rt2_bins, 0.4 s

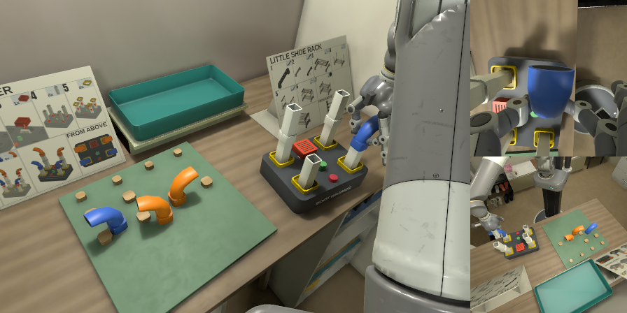R 692 -103 195, 4 -1 -100, -76 -65 -2, 31, tips 0 -29 175, 30 98 176, 0 25 177, -30 104 173. Camera -29 191 706, 73 6 -69, 16 -98 8

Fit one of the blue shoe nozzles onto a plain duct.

0 128 128 131 128 127 128 216 128 115 132 128 128 128 128 145 134 128 128 128
